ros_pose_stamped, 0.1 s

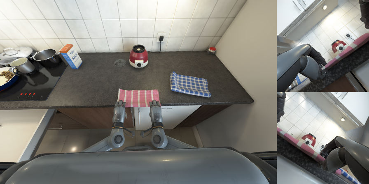R 412 -102 915, 82 -1 -58, 58 -2 82, 7, tips 17 35 123, 24 58 125, 6 59 125, -13 55 121. L 418 89 914, 82 -2 -57, -57 2 -82, 7, tips 17 -34 123, 24 -57 125, 6 -58 125, -13 -55 121. Base. Head -2 55. Camera 122 -2 1490, 57 -2 -82, -3 -100 0
right_pose: {position: {x: 0.4121, y: -0.1016, z: 0.9151}, orientation: {x: 0.636, y: 0.619, z: 0.325, w: 0.326}}
right_gripper: {position: 0.0070}
right_thumb: {thumb_x: 0.0169, thumb_y: 0.0352, thumb_z: 0.1235}
right_index: {index_x: 0.0245, index_y: 0.0582, index_z: 0.1248}
right_middle: {middle_x: 0.0056, middle_y: 0.0593, middle_z: 0.1246}
right_ring: {ring_x: -0.0133, ring_y: 0.0552, ring_z: 0.1208}
left_pose: {position: {x: 0.4185, y: 0.0887, z: 0.9140}, orientation: {x: -0.619, y: 0.635, z: -0.329, w: 0.323}}
left_gripper: {position: 0.0073}
left_thumb: {thumb_x: 0.0168, thumb_y: -0.0340, thumb_z: 0.1233}
left_index: {index_x: 0.0244, index_y: -0.0573, index_z: 0.1246}
left_middle: {middle_x: 0.0056, middle_y: -0.0583, middle_z: 0.1245}
left_ring: {ring_x: -0.0133, ring_y: -0.0552, ring_z: 0.1215}
base: {forward: 0.0000, left: 0.0000, turn_left: 0.000}
head: {pan: -0.033, tilt: 0.961}

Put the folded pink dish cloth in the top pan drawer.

right_pose: {position: {x: 0.4115, y: -0.1016, z: 0.9167}, orientation: {x: 0.636, y: 0.619, z: 0.325, w: 0.326}}
right_gripper: {position: 0.0006}
right_thumb: {thumb_x: 0.0169, thumb_y: 0.0392, thumb_z: 0.1235}
right_index: {index_x: 0.0245, index_y: 0.0532, index_z: 0.1248}
right_middle: {middle_x: 0.0056, middle_y: 0.0543, middle_z: 0.1246}
right_ring: {ring_x: -0.0133, ring_y: 0.0502, ring_z: 0.1208}
left_pose: {position: {x: 0.4184, y: 0.0888, z: 0.9155}, orientation: {x: -0.620, y: 0.636, z: -0.328, w: 0.322}}
left_gripper: {position: 0.0000}
left_thumb: {thumb_x: 0.0168, thumb_y: -0.0380, thumb_z: 0.1233}
left_index: {index_x: 0.0244, index_y: -0.0523, index_z: 0.1246}
left_middle: {middle_x: 0.0056, middle_y: -0.0533, middle_z: 0.1245}
left_ring: {ring_x: -0.0123, ring_y: -0.0492, ring_z: 0.1205}
